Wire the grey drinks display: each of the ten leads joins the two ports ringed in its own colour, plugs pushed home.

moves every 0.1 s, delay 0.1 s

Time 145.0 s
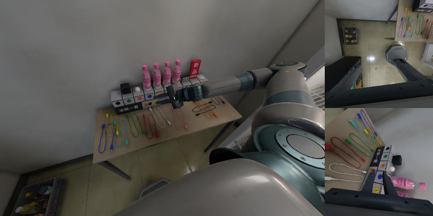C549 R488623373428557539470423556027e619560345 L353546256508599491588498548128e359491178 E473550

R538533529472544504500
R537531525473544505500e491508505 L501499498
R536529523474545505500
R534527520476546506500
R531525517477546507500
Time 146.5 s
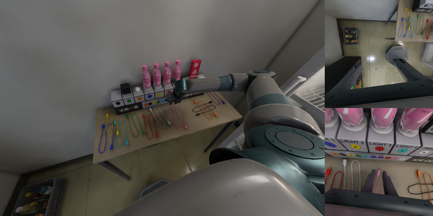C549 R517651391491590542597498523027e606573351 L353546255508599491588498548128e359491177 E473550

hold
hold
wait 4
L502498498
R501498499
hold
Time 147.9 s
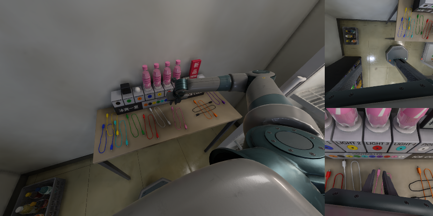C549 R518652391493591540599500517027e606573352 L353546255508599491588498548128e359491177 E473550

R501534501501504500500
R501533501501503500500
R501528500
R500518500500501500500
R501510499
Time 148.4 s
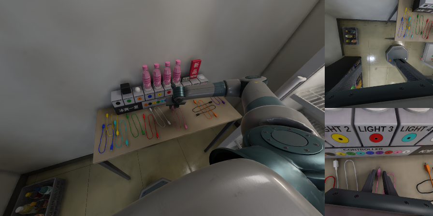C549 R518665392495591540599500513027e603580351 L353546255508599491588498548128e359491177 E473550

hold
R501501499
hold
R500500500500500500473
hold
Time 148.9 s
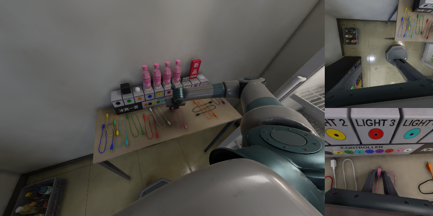C549 R518667392495591540599500512027e602581351 L353546255508599491588498548128e359491177 E473550

hold
R501499499
R501499499
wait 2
R501490499
R501478499e502488503
R501460500e505479504
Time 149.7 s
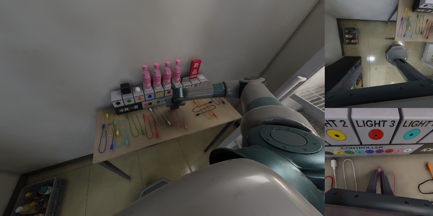C549 R518666392495591540599500512012e602581351 L353546255508599491588498548128e359491177 E473550

R503447501
R510442505500497500500
R518447510500494500500
R529474518500490500500
R535504524500487500500
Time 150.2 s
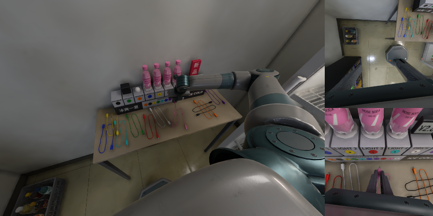C549 R521647394494591540599500515012e607571351 L353546255508599491588498548128e360491177 E473550

R535526527500487500500
R528533528500489500500
R517528523501493500500
R507521518501496500500
R501512511
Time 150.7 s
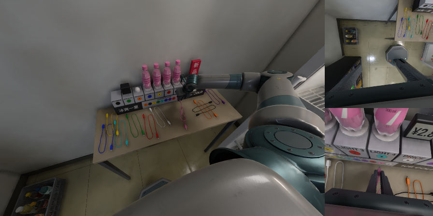C549 R532655405487592538595500531012e615570345 L353546255508599491588498548128e359491177 E473550

R500506506
hold
R500499500
hold
hold
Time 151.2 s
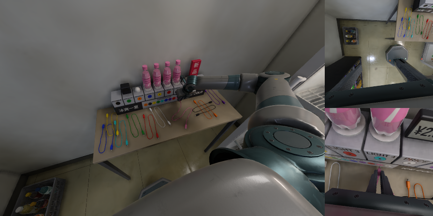C549 R532657407487591539595500532012e615571346 L353546255508599491588498548128e359491177 E473550

hold
R499499501
R498499502
R498499504
R498499505
R498499507e494498505
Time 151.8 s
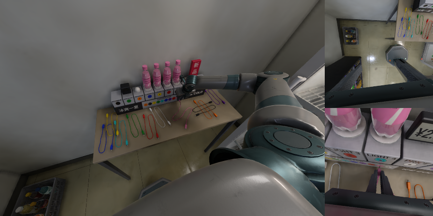C549 R532657408487591539595500532012e614571346 L353546255508599491588498548128e359491177 E473550

R497499508
R496499511
R496500513
R496500513
R497500510
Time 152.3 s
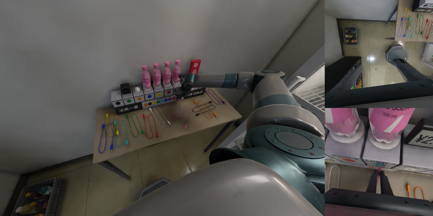C549 R530657412487592538595500532012e611571349 L353546255508599491588498548128e359491178 E473550

hold
hold
hold
R497499510
R497499511
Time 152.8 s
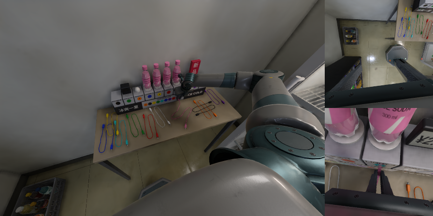C549 R530657412488592536595500532012e610571350 L353546256508599491588498548128e359491179 E473550

hold
R497499510
R499499505
R500499499
R501499498
hold
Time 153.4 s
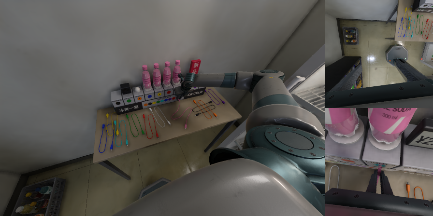C549 R531657412488592537595500532012e611571349 L353546256508599491588498548128e359491179 E473550

hold
hold
hold
hold
R500498499500500501515
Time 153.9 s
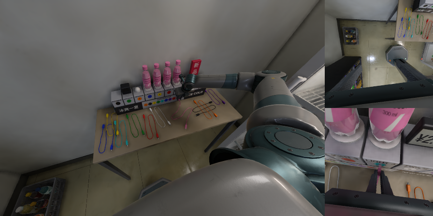C549 R531657411487592538595500532012e612571348 L353546255508599491588498548128e359491177 E473550

hold
hold
hold
R501495496
R503487492
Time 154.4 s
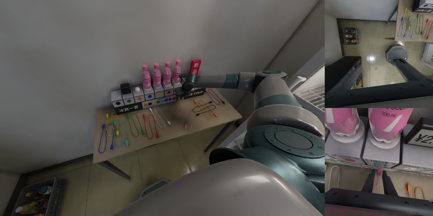C549 R531657411487591538595501532027e613571347 L353546255508599491588498548128e359491177 E473550

R495478485501499500500
R479473477500498500500
R459474473500496500500
R445481473500495500500e469503521
R437488475500495499500e458507526
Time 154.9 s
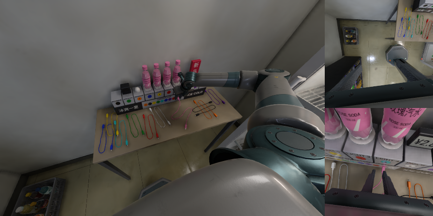C549 R525649405486591538594501533027e612569348 L353546255508599491588498548128e359491177 E473550

R434493477500495500500e452508527 L500500499500500499500
R433495478500495500500
R433496479500495500500
R433499479500494500500
R433504479500494500500
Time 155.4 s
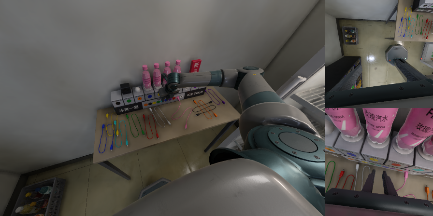C549 R499646395484591537592500540027e594573358 L353546255508599491588497548128e359491177 E473550

R441511483500495500500e446515514 L501499499
R453520488e456515509
R470524494500498501500
R483522497
R493516499
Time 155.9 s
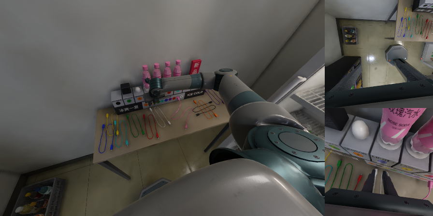C549 R477652389482592536589500545027e574579363 L353546255509599491588497548128e360491177 E473550

R498509500
R500505499500499500500
hold
hold
hold
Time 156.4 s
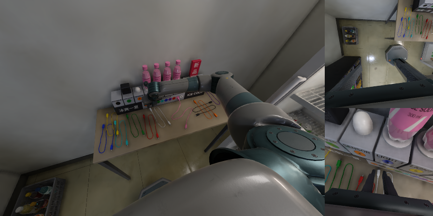C549 R474656389481591536589500547027e571582363 L353546255509599491588497548128e359491177 E473550

R501499500
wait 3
R501505500
R501512500
R501520500500499500500
R501524500
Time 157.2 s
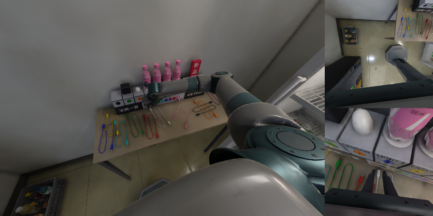C549 R474658389481591536588500547027e571582363 L353546255509599491588497548128e360491177 E473550

R502523499
R502518499
R501510500
R501505499
hold
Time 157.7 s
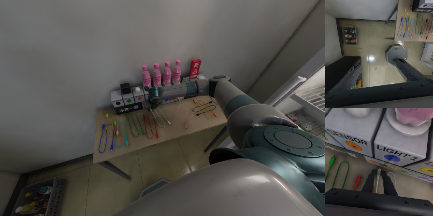C549 R474666389481591535588500547027e571587361 L353546255509599491588497548128e360491177 E473550

hold
R501499500501500500473
hold
hold
hold
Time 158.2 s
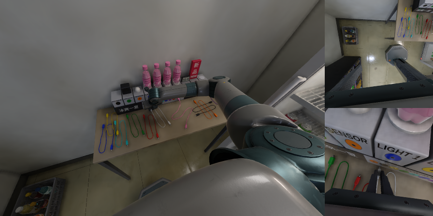C549 R474667389481591536588500547012e571587361 L353546255509599491588497548128e360491177 E473550

hold
R501499499
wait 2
R502489497
R504476495
R506456493e508477506
R508442490e510469508
R509432488e512465508
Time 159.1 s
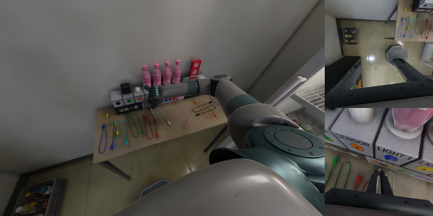C549 R475661388481591536588500547012e572584362 L353546255509599491588497548128e360491177 E473550

R512429488499500500500e512464507
R521432492499501500500e518463504
R532438497499502500500
R548455505499504500500
R560474512500505500500
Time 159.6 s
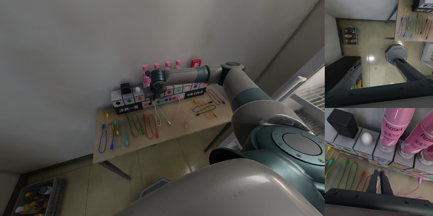C549 R481633384481591536588500547012e580569364 L353546255509599491588497548128e360491177 E473550

R568494518500505500500
R569507522500505500500
R569515524500505499500e554495472
R569518525500506499500e550495471
R568519525500506499500e546493471
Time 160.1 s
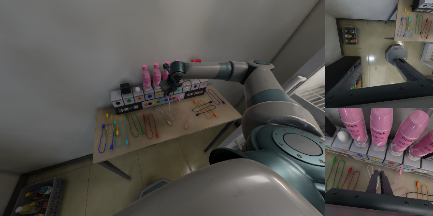C549 R506629392483591537591501541012e602565355 L353546255509599491588497548128e359491177 E473550

R567522524500506500500
R563528525501505500500
R557535525501505500500
R543543524
R529547521
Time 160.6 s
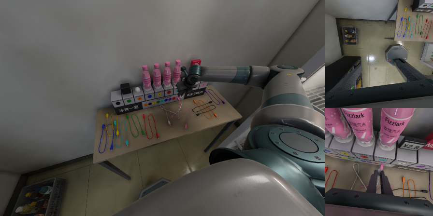C549 R533640403486591538594500533012e619564344 L353546255509599491588497548128e359491178 E473550

R515542516
R507532511
R503519506
R501510502
hold
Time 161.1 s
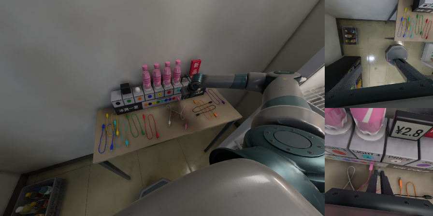C549 R540656409487591538595500532012e619569342 L353546255508599491588497548128e359491177 E473550

hold
hold
hold
R499500501
R499500502500501500500
R499500503
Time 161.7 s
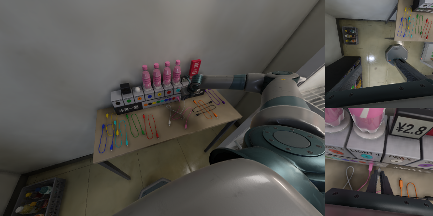C549 R540657410487591539595500532012e619569343 L353546255508599491588497548128e359491177 E473550

R499499505
R498499507
R497498509
R497499511
R496499513
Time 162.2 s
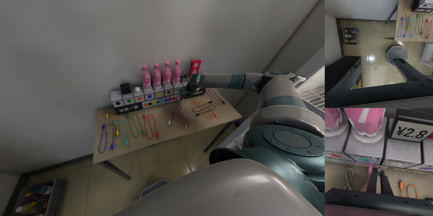C549 R539658413487592538595500531012e617570344 L353546255508599491588497548128e359491178 E473550

R496499513
R497499513
hold
R498499509
hold
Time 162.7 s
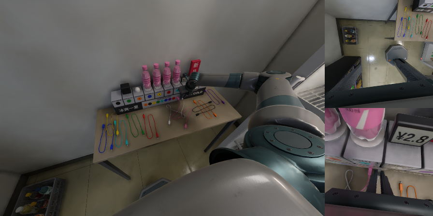C549 R538658415488592536595500531012e615570347 L353546256509599491588497548128e359491179 E473550

hold
R497499510
R497499511
hold
R497499510
R499499505e502498499
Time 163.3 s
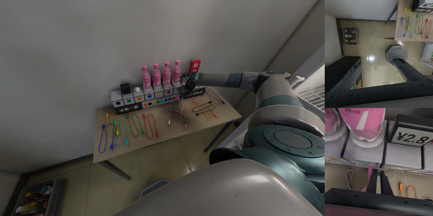C549 R538658415488593536595500531012e614570347 L353546256508599491588497548128e359491179 E473550

R500499500e506497496
R501499498e506497496
hold
R500499499
hold
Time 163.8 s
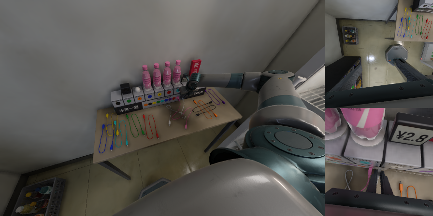C549 R539658413488592538595500531012e616569345 L353546255509599491588497548128e359491178 E473550

hold
hold
R500499499501500501515
hold
R500499499500500500500
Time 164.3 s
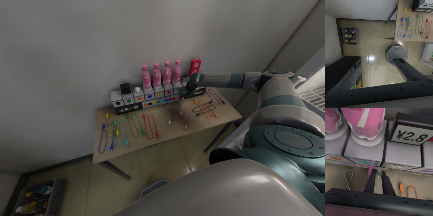C549 R539657414487591539595500531027e616569345 L353546255508599491588497548128e359491177 E473550

hold
R501494496
R503485491
R510475479500493500500
R518468464499481500500
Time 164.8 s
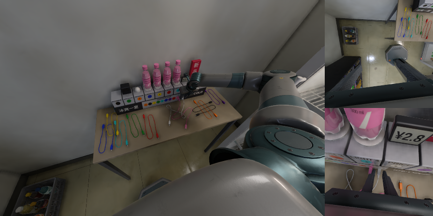C549 R539655412487591538595500532027e617569344 L353546255509599491588497548128e359491177 E473550

R527469452498468499500
R531474445497459498500
R532481445497454498500
R530487450497452498500
R529491455498451498500
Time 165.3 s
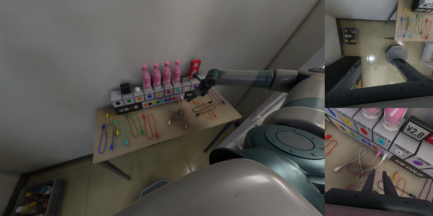C549 R550645393474593526569499572027e633559330 L353546255508599491588497548128e359491178 E473550

R527496463498450498500
R525499469499450499500
R523504476499450499500
R521509481500449500500
R518517486500452500500
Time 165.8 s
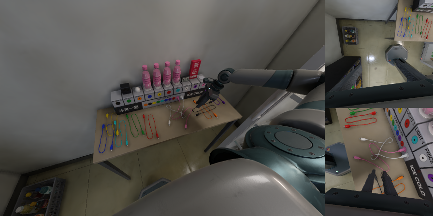C549 R561644380466594502506500600027e640554320 L353546255508599491588497548128e359491178 E473550

R515527490500460500500
R510530494500471500500
R507528497500483500500
R503520498501491500500
R502511499
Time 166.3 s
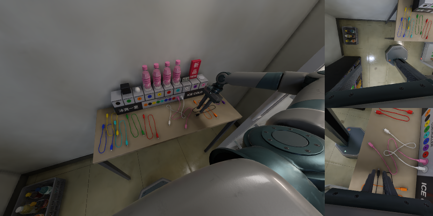C549 R566655377468594486461500592027e637558325 L353546255508599491588497548128e359491178 E473550

R500505498
hold
R500500499
hold
hold
R501505500
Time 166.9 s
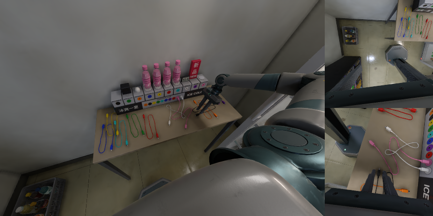C549 R566657377469594486459500591027e637559326 L353546255508599491588497548128e359491178 E473550

R503511500
R503519500
R503524501500500500500e493506509
R502522500
R501517500
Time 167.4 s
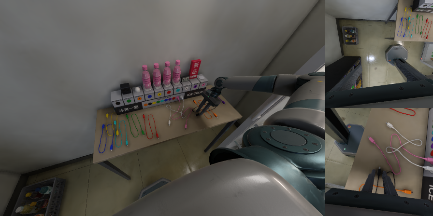C549 R567662377468594486459500591027e635560327 L353546255508599491588497548128e359491178 E473550

R501510499
hold
R500502499
hold
R500500499500500500473
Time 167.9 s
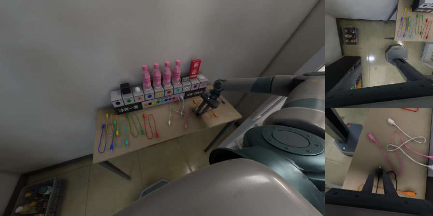C549 R567667377468594486459500591027e634561329 L353546255508599491588497548128e359491178 E473550

hold
hold
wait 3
R494491497
R486482495
R473472491500503500500
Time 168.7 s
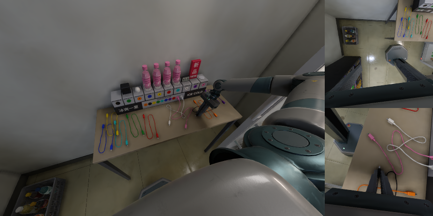C549 R567667377469594486459500591012e634561328 L353546255508599491588497548128e359491178 E473550

R462467488500506500500
R452467485500511500500
R445470485500515500500
R441476484499520500500
R439480485499523501500
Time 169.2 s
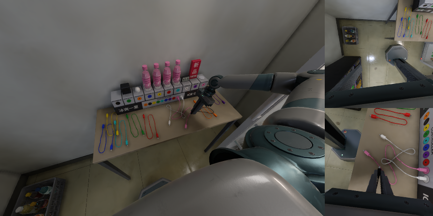C549 R554656373468594489467500594012e634559329 L353546255508599491588497548128e359491178 E473550

R437483486500527501500
R437485488500530501500e476509525
R436487492500533501500e470511530
R437489496500536501500e461513535
R438491500500539501500e455518537
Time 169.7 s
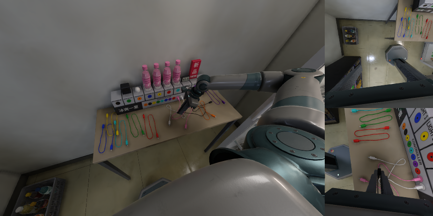C549 R529649368466594501502500600012e626563338 L353546255508599491588497548128e359491178 E473550

R440492504500540501500
R442493507500541501500
R444495509500542501500
R445497512500542501500
R446501515500542501500
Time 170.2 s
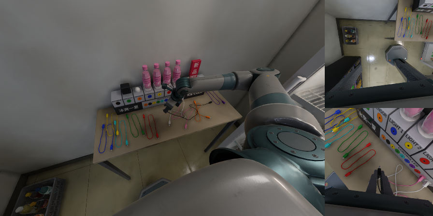C549 R504646369471594518553500585012e604571353 L353546255508599491588497548128e359491178 E473550

R448508522500539501500
R453515529500534500500e427523518
R463522534501526500500e442517512
R473526536501518500500
R484524531501511501500
